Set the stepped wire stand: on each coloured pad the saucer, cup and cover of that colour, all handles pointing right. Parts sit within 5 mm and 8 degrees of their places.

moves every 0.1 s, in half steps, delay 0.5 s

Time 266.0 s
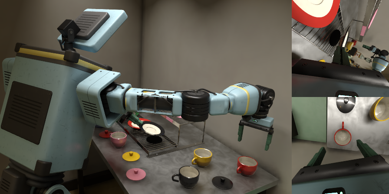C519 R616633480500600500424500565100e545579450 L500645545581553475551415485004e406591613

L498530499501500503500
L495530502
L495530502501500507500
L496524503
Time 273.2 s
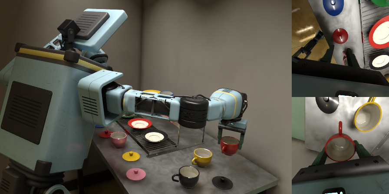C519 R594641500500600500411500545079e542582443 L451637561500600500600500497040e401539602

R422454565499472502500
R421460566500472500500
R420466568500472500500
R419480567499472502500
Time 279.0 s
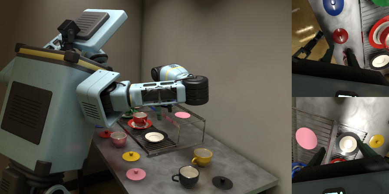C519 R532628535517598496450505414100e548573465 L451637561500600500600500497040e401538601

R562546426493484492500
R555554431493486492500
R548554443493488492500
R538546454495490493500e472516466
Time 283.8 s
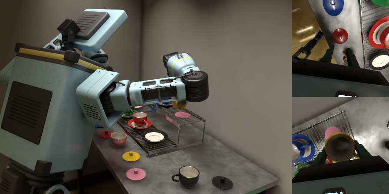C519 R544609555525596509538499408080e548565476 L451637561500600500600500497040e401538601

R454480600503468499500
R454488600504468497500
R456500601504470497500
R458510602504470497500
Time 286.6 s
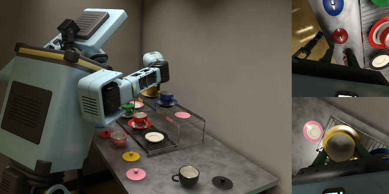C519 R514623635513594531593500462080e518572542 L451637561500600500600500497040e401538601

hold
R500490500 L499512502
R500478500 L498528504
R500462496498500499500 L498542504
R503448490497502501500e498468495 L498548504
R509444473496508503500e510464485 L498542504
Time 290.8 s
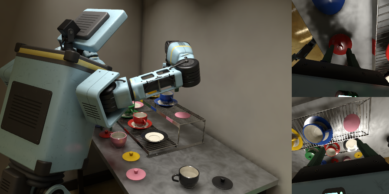C519 R536601571500600499547499412100e545561496 L451664562499600500600501496040e413554601

hold
L499496502
L498488504
L495476511500498500500
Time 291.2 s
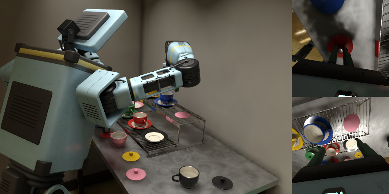C519 R536601571500600499547499412100e545561496 L451665562499600500600501496018e414555601

L492464521500496500500
L484452537500494500500e451464523
L477446551500492500500e439460526
L474444563500490500500e427466531
L471446570500488500500e420470532
L473454565500490500500e423482531
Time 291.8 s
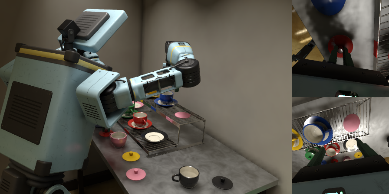C519 R536601571500600499547499412100e545561496 L450662564499600500600501497018e410552603

L477464553500492500500e431502533
L483476536499494502500e449510527
L491482522500496500500
L497494512
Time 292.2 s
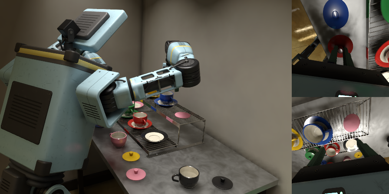C519 R536601571500600499547499412100e545561496 L445650576500600500600500504018e394544609

hold
L500500500
hold
B500500499
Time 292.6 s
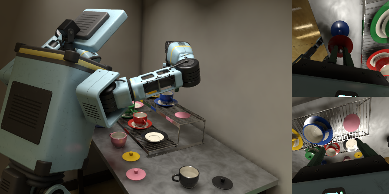C519 R536601571500600499547499412100e545561496 L441643586499600500600501509018e383544614

B499498492
B498493479
B497488464
B496484451
B495480441
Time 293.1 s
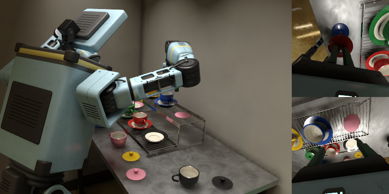C519 R536601570500600499547499412100e545561496 L441642587500600500600500510018e382544615

B494478433
B494477429
B494477428
B494477431
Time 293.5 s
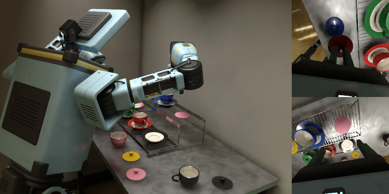C519 R546601554500600499538499408100e547561478 L452643580500600500600500500018e397544613

B494479437
B495482446
B496486457
B497491471
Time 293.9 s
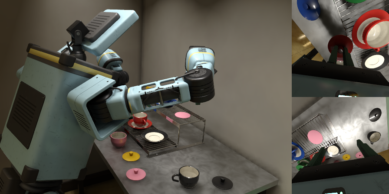C519 R561601515500600500518500402100e546561441 L475642560500600500598500479018e428544604

B499496486
hold
hold
hold
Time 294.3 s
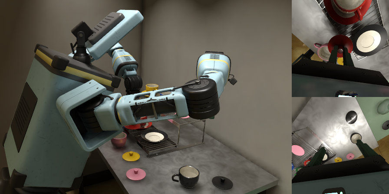C519 R567601482500600500501500400100e540561412 L490642541500600500593501463018e451544592

hold
hold
hold
hold
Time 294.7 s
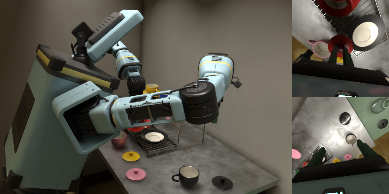C519 R567601478500600499499499400100e538561408 L492643539500600500592500460018e454544591

L502494510500498500500
L502488519
L505480536500496500500
L507472554500492500500e460514547
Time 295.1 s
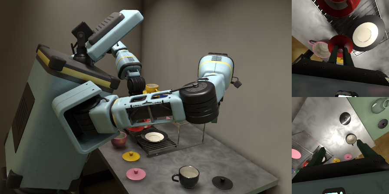C519 R567601478500600499499499400100e538561408 L492642539500600500592500460018e454544591

L511466574500488500500
L511466588500486500500
L513468593500486500500e442522552
L512472595500486500500e446528547
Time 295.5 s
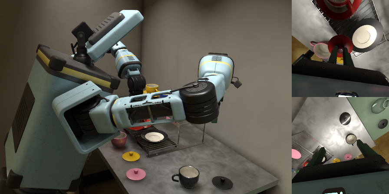C519 R567601477500600499499499400100e538561408 L492640543500600500592500462018e451544594

L511482583500488500500
L510488567503490499500
L507494546502494501500
L504494529500496500500
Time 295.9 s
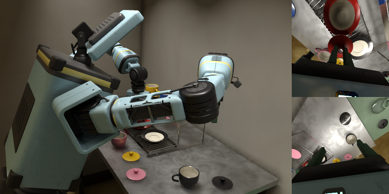C519 R567601478500600499499499400100e539561408 L495633561500600500596500471018e438548605

L503498512
hold
L500500500
hold
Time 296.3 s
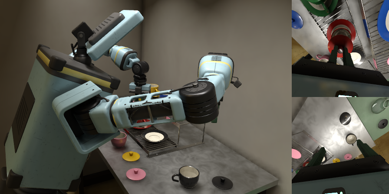C519 R567601478500600499499499400100e538561408 L496630576500600500598500478018e431551611

L500500500
L500506500
L501512498
L501520498
L501526498
L501532498e513504495
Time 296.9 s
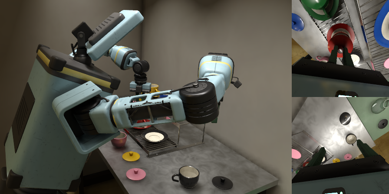C519 R567601478500600499499499400100e539561408 L497629578500600500598500479018e430551611

L500532500e512508497
L500526500
L500520500
L500512500
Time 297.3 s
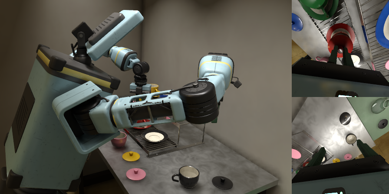C519 R567601478500600499499499400100e539561408 L497633577500600500598500479018e432553611

L500506500502500501516
hold
hold
hold
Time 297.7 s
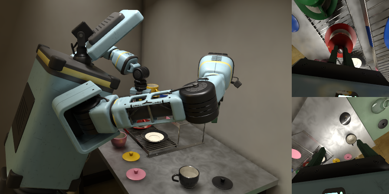C519 R567601478500600499499499400100e538561408 L497639577500600500598500479018e434555611

hold
hold
L500490500
L499480497
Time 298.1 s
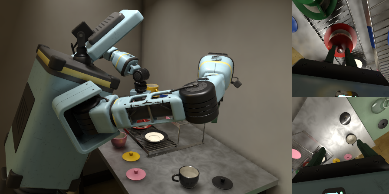C519 R567601478500600499499499400100e538561408 L497640577500600500598500479034e434556611

L500472487498498499500
L498472472498494499506
L493480450500490500500e512476484
L490492429500484500500e528476474
L490508411500480500500e543480465
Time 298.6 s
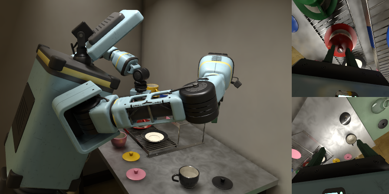C519 R567601478500600499499499400100e538561408 L497638577500600500598501479034e434555611

L489520399500478500500e556486458
L487526394500478500500e561488452
L485528393500478500500e565490443
L487530394500476500500e568498437
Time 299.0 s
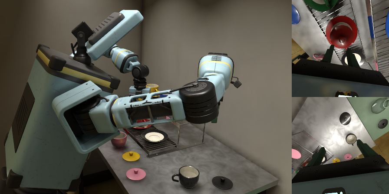C519 R567601478500600499499499400100e539561408 L496634567500600500599500487040e436550608

L487530394498476499500e566502432
L486530396497476501500e563502424
L487528398500478500500
L489524408500480500500
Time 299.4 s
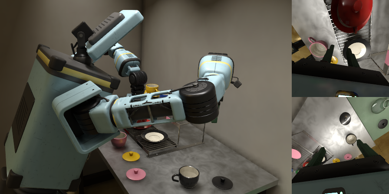C519 R567601478500600499499499400100e538561408 L493639544500600500600500503040e450547597

L491522422500482500500
L495514446498488499500
L496508467498494499500
L498504486
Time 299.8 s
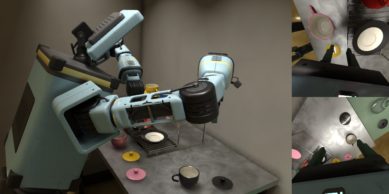C519 R567601478500600499499499400100e538561408 L490646521501600500598499521040e464548580

L497502496500498500500
L500500500
hold
L500500500
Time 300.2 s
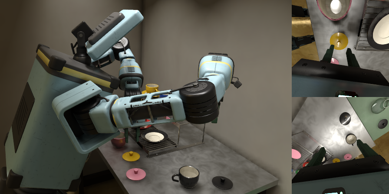C519 R567601478500600499499499400100e538561408 L489650508501600500595499530040e471550569

L499506502e501500498
L499516502499500502500e504504497
L500528500
L500536500
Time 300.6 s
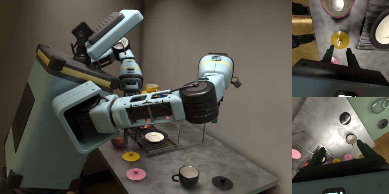C519 R567601478500600499499499400100e538561408 L489650508501600500595499531040e471550569

L500544500
L498548499
L500542500
L500532500500502500460e510518489
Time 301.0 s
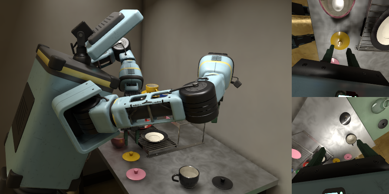C519 R567601478500600499499499400100e538561408 L488653508500600500595500531040e472552568

L500520500e504506491
L500510500500500500500
L500504500
hold
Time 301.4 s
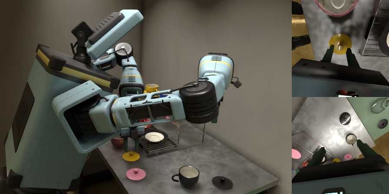C519 R567601478500600499499499400100e538561408 L488663508500600500595500531040e475558566

hold
hold
hold
hold
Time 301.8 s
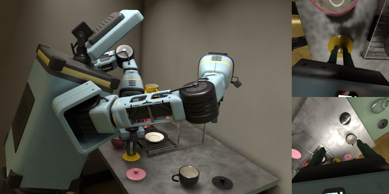C519 R567601478500600499499499400100e538561408 L488665508500600500595500530018e476559565

L500496500
L499488502
L502470510
L504454520
L506438534
L510428549
L513430564e449458564
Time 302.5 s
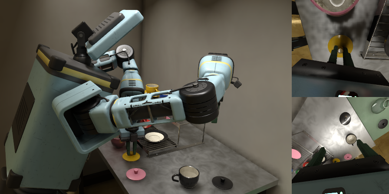C519 R567601478500600499499499400100e538561408 L488664508500600500595500531018e476559565

L518436578e444464566
L520444587e440476569
L521452595e437484570
L519458598e438490563
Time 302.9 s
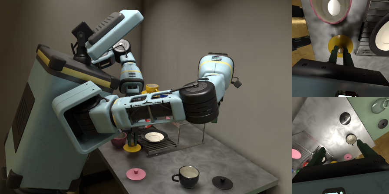C519 R567601478500600499499499400100e538561408 L490652515500600500595500531018e469551575

L521458599
L521458599
L521458599
L523458600e452502535
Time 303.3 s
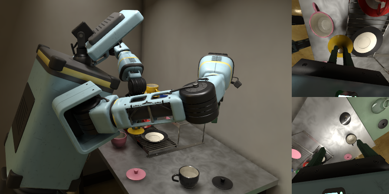C519 R567602478500600499499499400100e539561408 L494639534500600500595501531018e456545590

L521458599e455500529
L521460599e461504526
L521460599e467506522
L521460599e474506516
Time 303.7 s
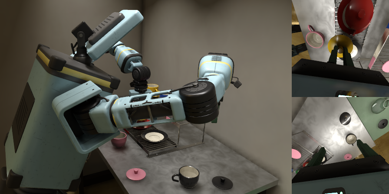C519 R567601478500600499499499400100e538561408 L498630556499600500595501531018e442546602

L521458599e481504511
L521460599e489506508
L523458600e496506505
L522462602e504506500
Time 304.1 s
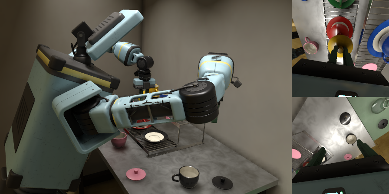C519 R567601478500600499499499400100e538561408 L503620578499600500595501531018e434547607

L523466600e515508496
L523468600e523510493
L521472599e531514491
L518480587e537520489
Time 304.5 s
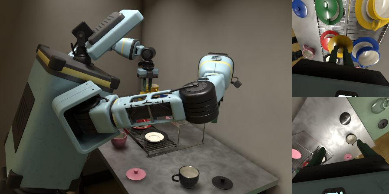C519 R567601478500600499499499400100e538561408 L507611600499600500595501531018e431548609

L517484570e541516484
L514488549
L508492530
L505498513
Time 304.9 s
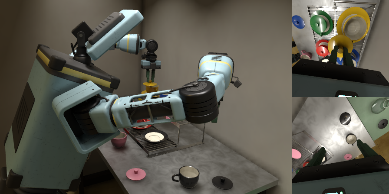C519 R567601478500600499499499400100e538561408 L512604622499600499595501531018e436551608

hold
L500500500
hold
hold
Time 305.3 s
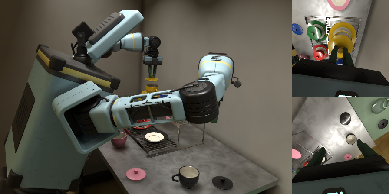C519 R567601478500600499499499400100e538561408 L514601634499600500595501531018e443554605

hold
L500506500
L500512500
L501522498
L503528499499500497500
L503534499
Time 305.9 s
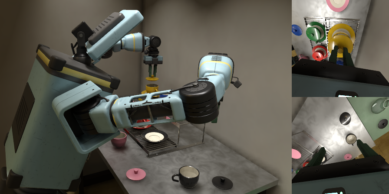C519 R567601478500600499499499400100e538561408 L515601634499600500595501531018e443554605

L500534500
L500528500
L500518500
L501510498
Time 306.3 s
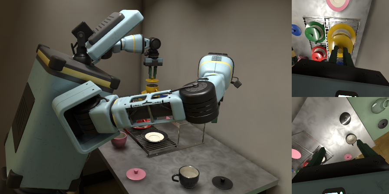C519 R567601478500600499499499400100e538561408 L515606634500600500595500531018e443556606

L501508498500500500516
L500504500
hold
hold
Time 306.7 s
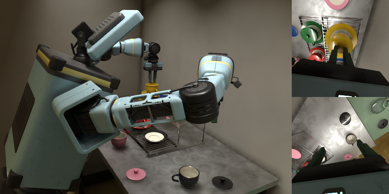C519 R567601478500600499499499400100e538561408 L515612634500600499595500531018e442558608

hold
hold
R495508496500504500500 L500492500
R490520493500510500500 L498482499e498486495
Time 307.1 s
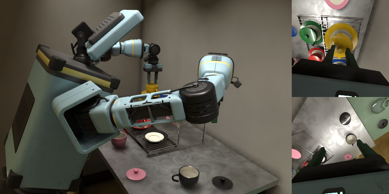C519 R567601478500600499499499400100e538561408 L515613634501600499595500531034e442559608

R485538486500516500500 L492474503503498499500
R476552480500524500500 L486472506506494496489
R470566474501532498500 L473474514511490492500
R465576472501536498500e489528455 L460482518512486488500
R463580471500538500500e487526458 L446498525516482485500e408496538
R463580471502538501500e486528460 L440514529519480480500e394518544
